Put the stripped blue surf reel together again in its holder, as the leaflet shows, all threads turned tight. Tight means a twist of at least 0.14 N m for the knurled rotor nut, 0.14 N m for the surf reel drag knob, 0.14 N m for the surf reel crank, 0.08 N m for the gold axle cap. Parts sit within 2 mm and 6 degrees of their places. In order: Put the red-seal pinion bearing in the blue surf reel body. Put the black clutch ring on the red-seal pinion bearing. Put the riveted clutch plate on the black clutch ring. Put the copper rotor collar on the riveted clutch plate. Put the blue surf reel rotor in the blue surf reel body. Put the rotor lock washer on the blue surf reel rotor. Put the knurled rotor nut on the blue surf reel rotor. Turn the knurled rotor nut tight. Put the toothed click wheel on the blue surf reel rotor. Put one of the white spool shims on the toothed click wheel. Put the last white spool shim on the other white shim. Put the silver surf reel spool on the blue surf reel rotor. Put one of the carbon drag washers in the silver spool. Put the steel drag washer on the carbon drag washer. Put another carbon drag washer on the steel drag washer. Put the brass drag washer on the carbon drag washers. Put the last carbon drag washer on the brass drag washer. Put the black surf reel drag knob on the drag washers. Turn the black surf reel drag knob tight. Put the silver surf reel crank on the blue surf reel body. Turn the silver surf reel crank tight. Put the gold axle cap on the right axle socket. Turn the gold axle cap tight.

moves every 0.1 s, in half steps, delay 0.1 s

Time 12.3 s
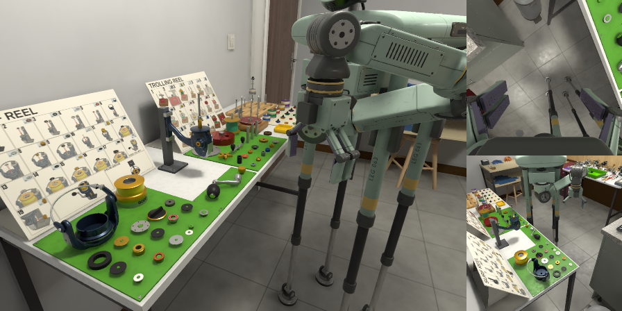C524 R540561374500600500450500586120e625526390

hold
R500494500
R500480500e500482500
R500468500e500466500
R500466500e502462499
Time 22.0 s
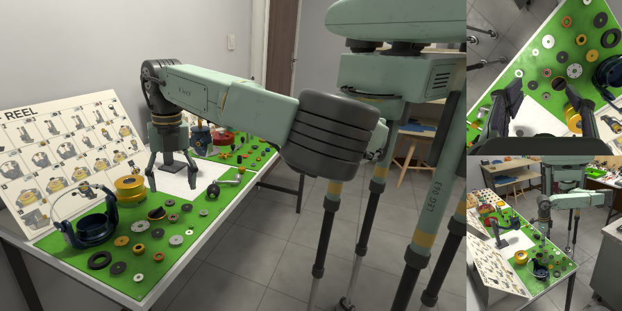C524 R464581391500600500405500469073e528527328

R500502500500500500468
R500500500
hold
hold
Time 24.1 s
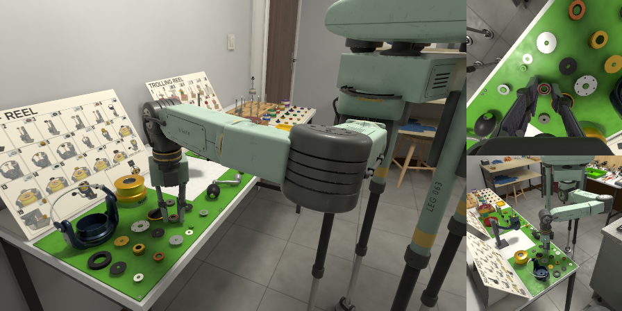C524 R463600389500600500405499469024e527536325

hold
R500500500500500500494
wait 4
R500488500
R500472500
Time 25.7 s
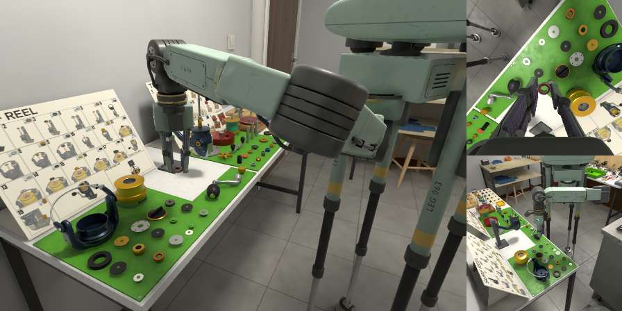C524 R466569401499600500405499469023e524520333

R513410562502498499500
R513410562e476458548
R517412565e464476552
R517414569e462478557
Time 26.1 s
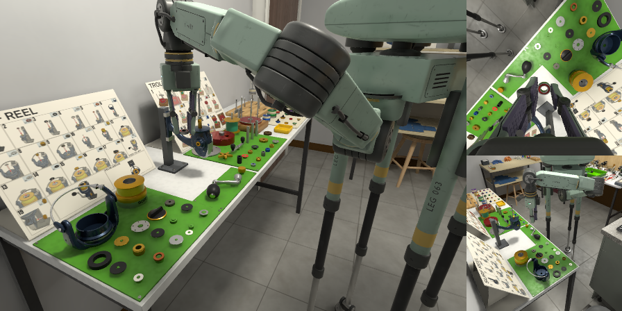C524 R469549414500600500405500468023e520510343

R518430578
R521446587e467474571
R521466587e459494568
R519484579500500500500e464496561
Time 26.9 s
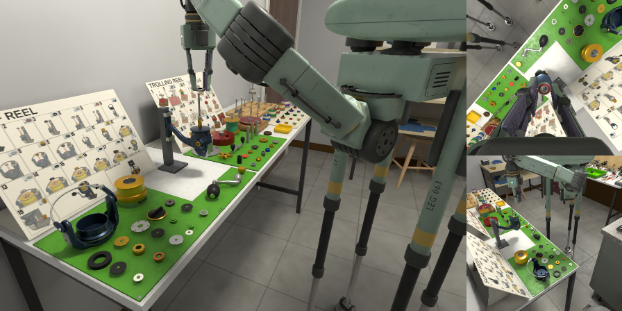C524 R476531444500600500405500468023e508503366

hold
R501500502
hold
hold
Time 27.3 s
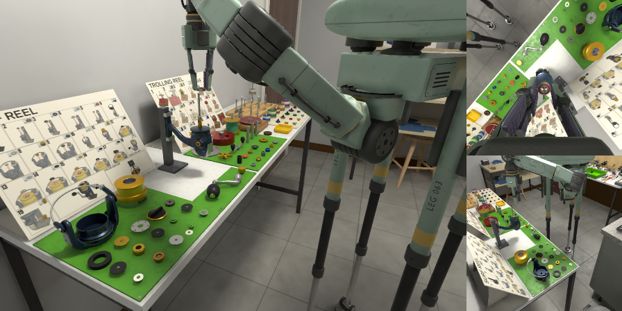C524 R477531445500600500405500468023e508503367

hold
R496500511
R490502522
R488504536
R485506544
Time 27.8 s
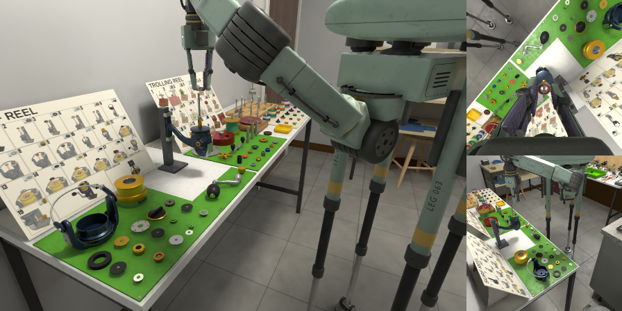C524 R476531447500600500405500468023e507503369

R488514532
R495524513
R499534503
R500544500
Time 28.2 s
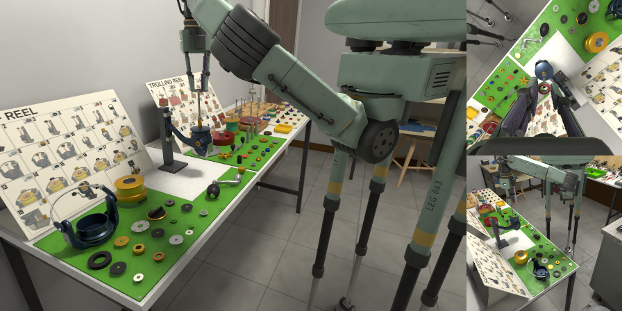C524 R474535454500600500405500468023e504504374

R500560500
R500568500
R500560500
R500546500
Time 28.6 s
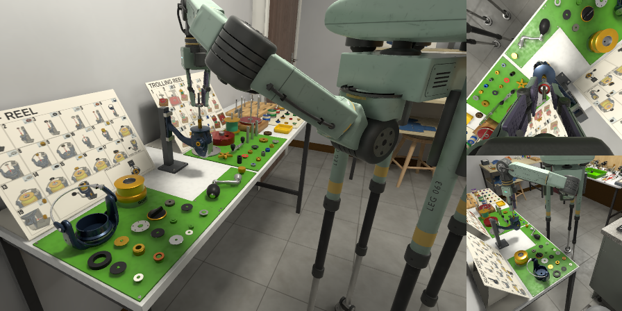C524 R474547454500600500405500468023e502508371

R500534500
R500532500
R500532500
R500532500
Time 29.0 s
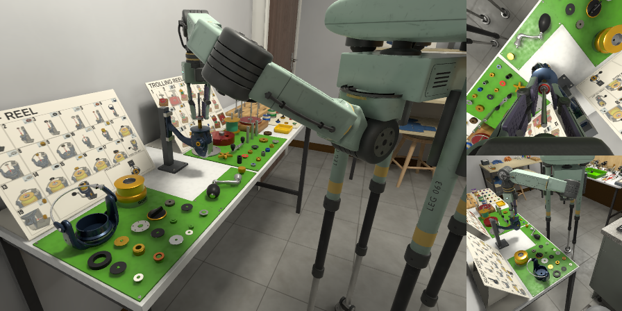C524 R474555454500600500405500468023e501512370

R500528500
R500524500
R500512500
hold
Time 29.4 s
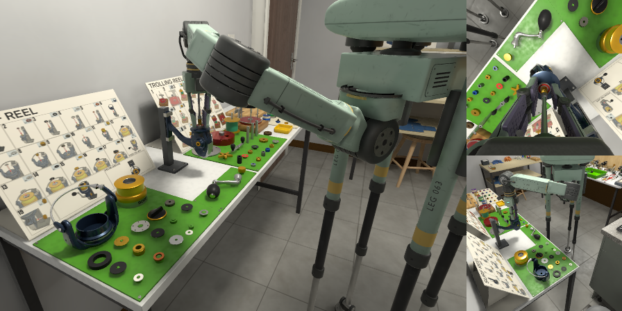C524 R474562454500600500405500468023e500514369

hold
R500504500500500500510
R500504500500500500506
hold
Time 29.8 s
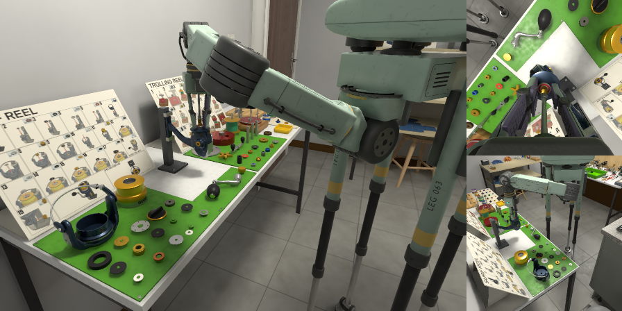C524 R474562454500600500405500468026e500515369

hold
R500502500
R500492500
R500474500
R500446500
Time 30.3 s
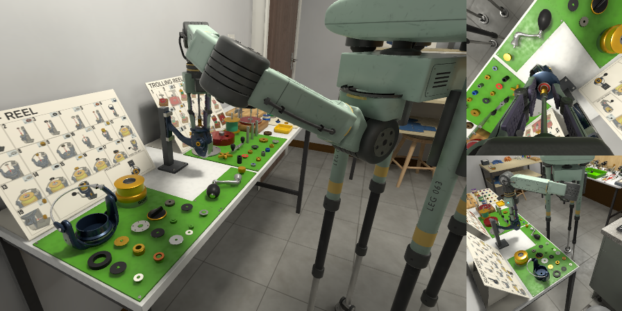C524 R473561454500600500405500468029e500514369

R500422500
R500406500
R500404500500500500523
R498416496500498500500
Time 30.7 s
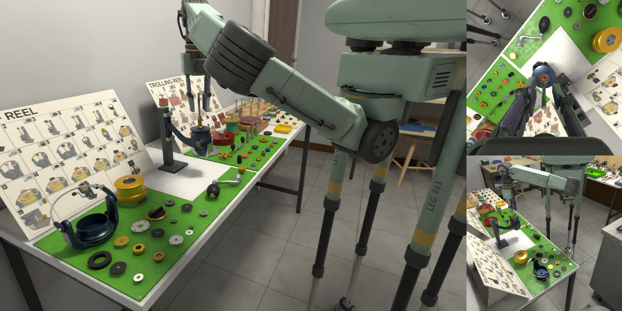C524 R473546454500600500405500468029e502508371

R496442486498496501500
R485470463498490501500
R474488439500486500500
R464500417500480500500
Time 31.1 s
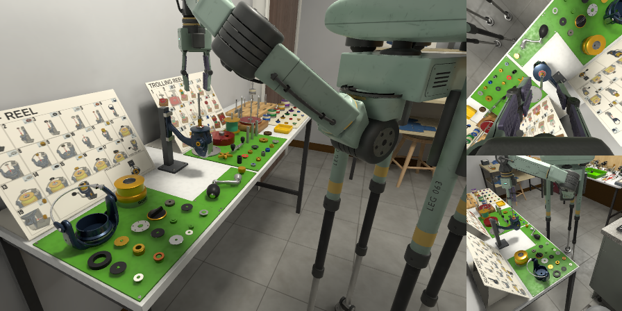C524 R472532451499600500407499464050e505503372

R459508407499476498500
R457520403499476498500
R455536402500478500500
R457552407500482500500
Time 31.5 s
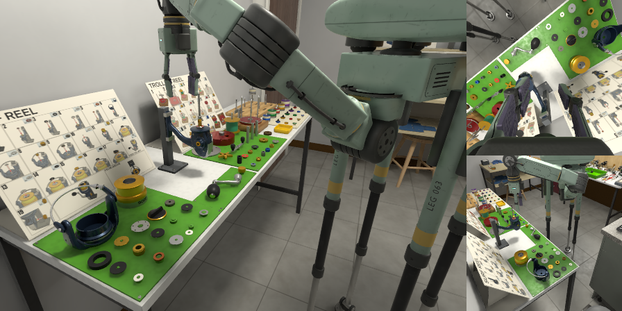C524 R464534431500600500414500450052e510505360

R457560412498484501500
R460562417498484501500
R459564416500484500500
R459564416500484500500
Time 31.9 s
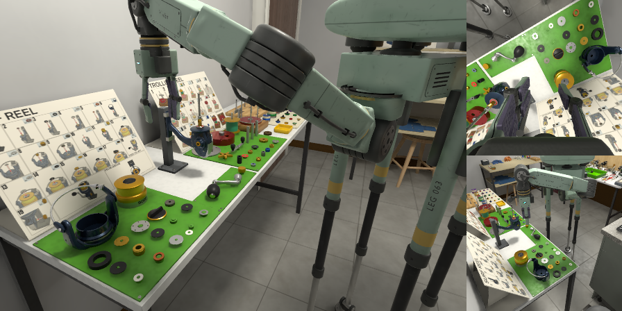C524 R454546412500600500421500439052e513512349

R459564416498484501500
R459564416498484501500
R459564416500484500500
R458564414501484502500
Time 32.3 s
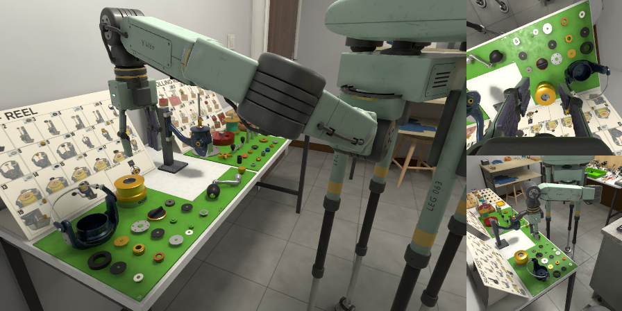C524 R445560394500600500429500430052e515520341

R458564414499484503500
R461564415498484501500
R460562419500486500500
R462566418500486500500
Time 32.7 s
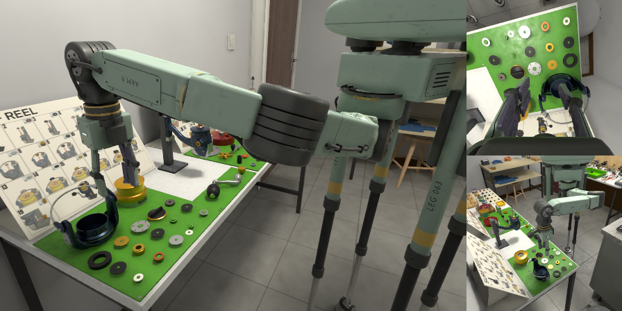C524 R436574375500600500438500422052e516528336

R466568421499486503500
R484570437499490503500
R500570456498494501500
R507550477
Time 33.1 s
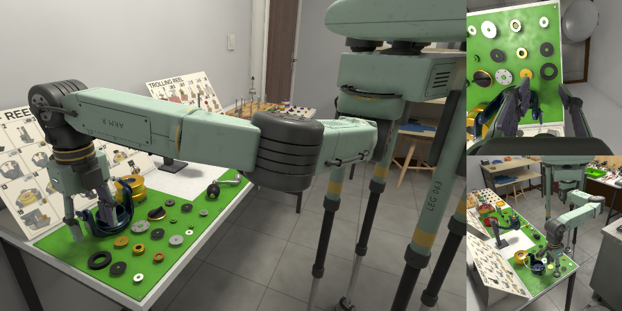C524 R430589359500600501446501416052e516536334

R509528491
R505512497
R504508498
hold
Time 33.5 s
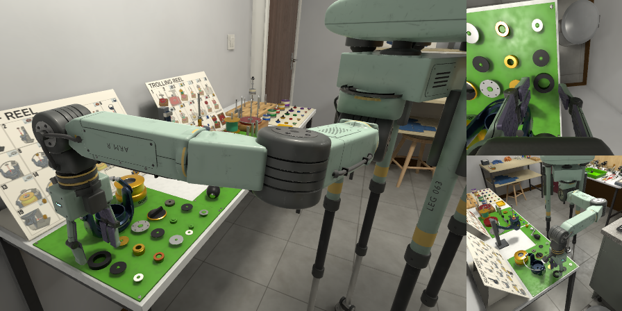C524 R431597356500600500446500416052e518539331

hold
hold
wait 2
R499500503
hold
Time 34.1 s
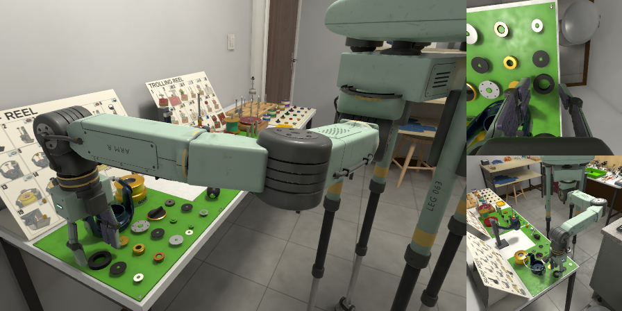C524 R431597356500600500446500416052e518540331

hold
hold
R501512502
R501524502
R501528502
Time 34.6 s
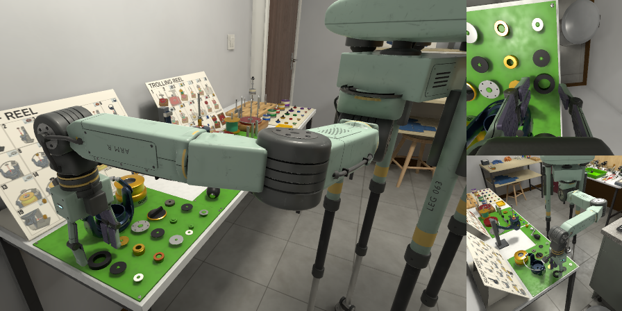C524 R431598356500600500446500416052e518540331

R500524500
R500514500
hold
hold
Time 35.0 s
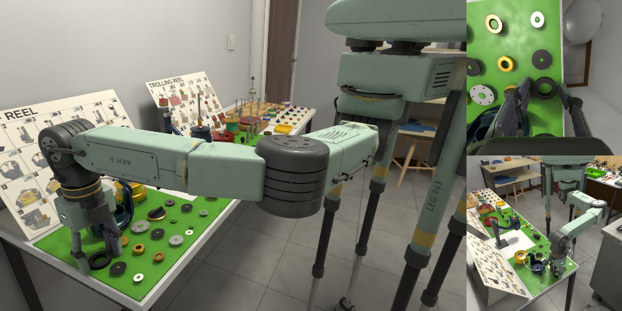C524 R431603356500600500446500416052e518542331

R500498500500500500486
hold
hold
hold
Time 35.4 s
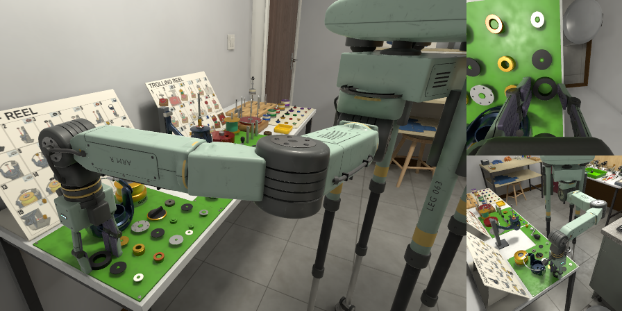C524 R432603356500600500446500416044e518542331

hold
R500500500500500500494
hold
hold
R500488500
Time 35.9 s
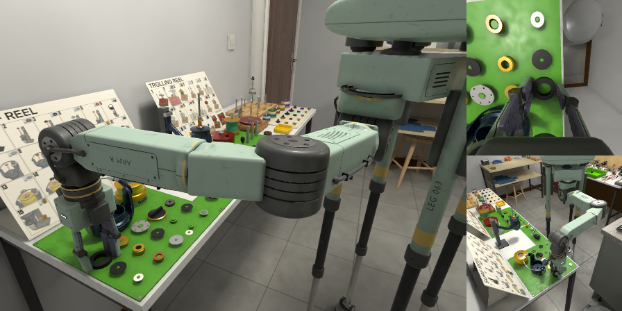C524 R432603356500600500446500416043e518542331

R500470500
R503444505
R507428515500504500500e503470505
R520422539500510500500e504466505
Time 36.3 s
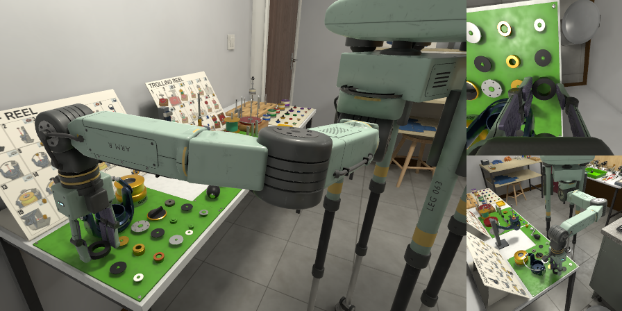C524 R432594357500600500446500416043e518539331

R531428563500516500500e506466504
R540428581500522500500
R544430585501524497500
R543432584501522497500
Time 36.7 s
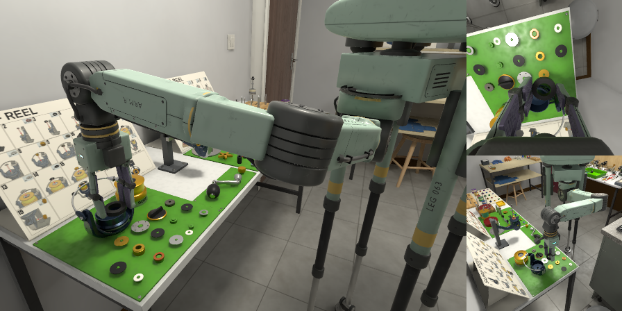C524 R439578371499600499435499424043e520531332

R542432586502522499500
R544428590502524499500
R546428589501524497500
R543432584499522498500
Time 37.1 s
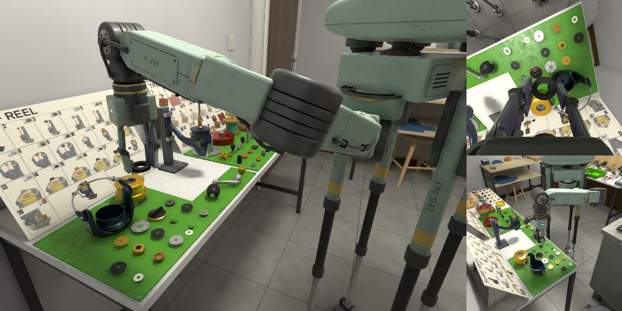C524 R449563390499600500423499436043e519523336

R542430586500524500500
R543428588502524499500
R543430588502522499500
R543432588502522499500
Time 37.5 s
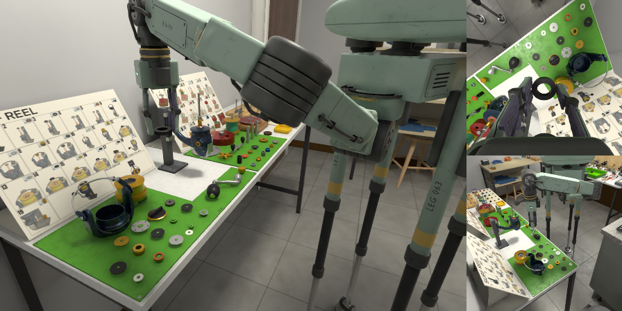C524 R458548408499600500413499450043e516515343

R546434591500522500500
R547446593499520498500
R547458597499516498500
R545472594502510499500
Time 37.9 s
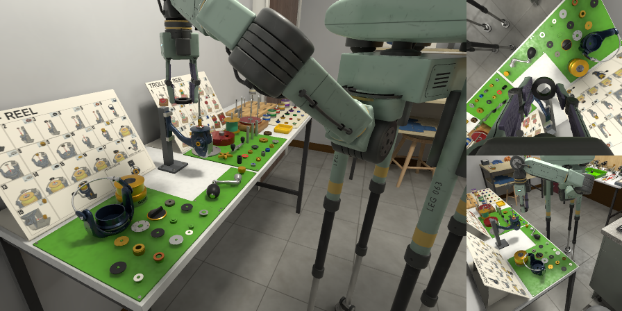C524 R468535428500600500406500465043e513506355

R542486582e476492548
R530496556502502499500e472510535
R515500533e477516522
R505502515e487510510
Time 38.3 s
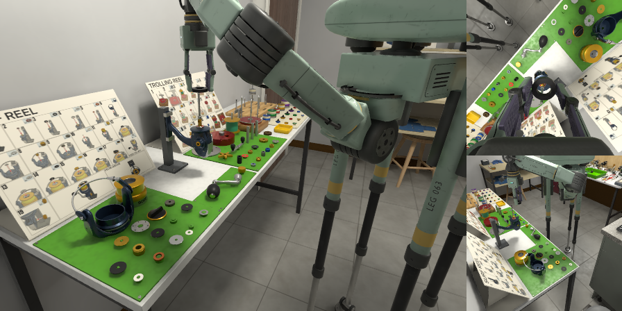C524 R476532444500600500405500468043e508504365

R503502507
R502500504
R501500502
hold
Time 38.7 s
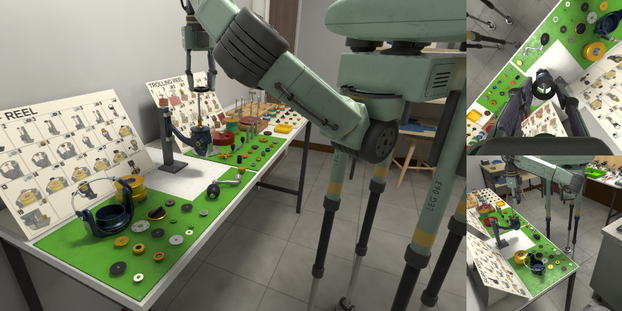C524 R477532445500600500405500468043e506505367

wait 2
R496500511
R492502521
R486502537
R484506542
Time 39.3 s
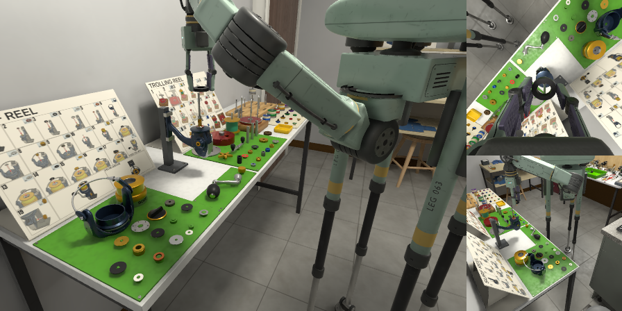C524 R476532448500600500405500468043e505505369

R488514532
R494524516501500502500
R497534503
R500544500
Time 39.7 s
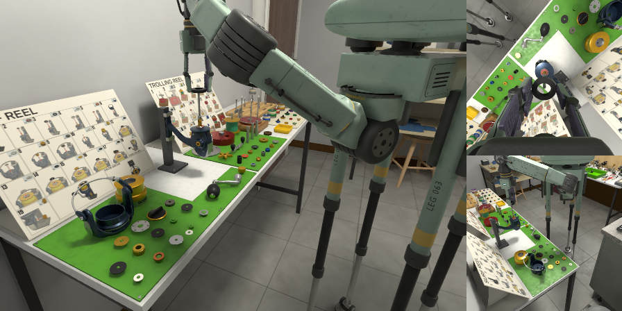C524 R474535454500600500405500468043e503505375

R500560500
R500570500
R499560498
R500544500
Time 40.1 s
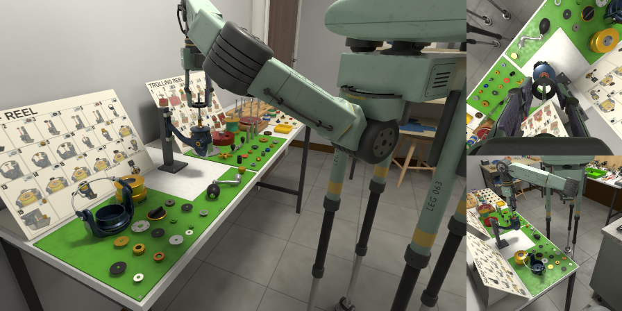C524 R474547454500600500405500468043e501510372

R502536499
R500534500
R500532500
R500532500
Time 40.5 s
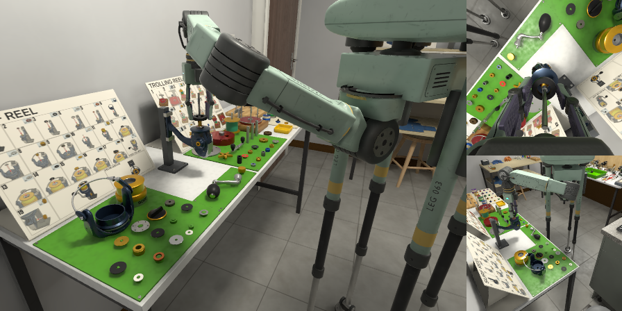C524 R474556454500600500405500468043e500514370

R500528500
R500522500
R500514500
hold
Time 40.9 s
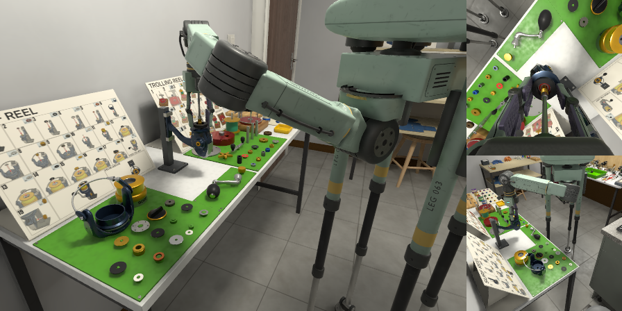C524 R474561454499600500405499468043e499516369

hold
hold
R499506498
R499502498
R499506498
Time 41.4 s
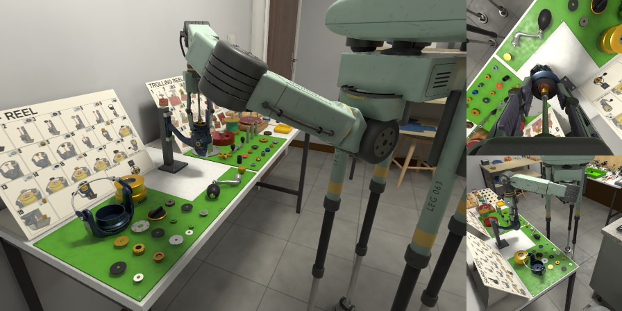C524 R474561454499600500405499468043e499516369

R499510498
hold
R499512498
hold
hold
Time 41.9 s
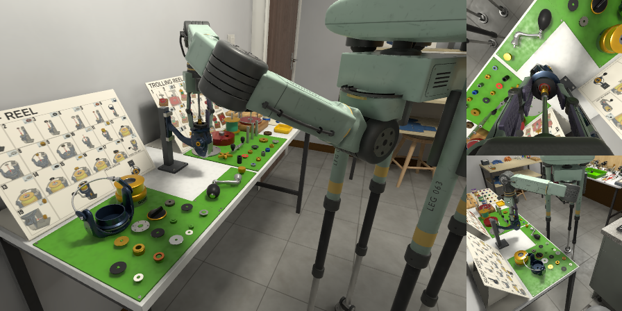C524 R474561454499600501405499468043e499516369

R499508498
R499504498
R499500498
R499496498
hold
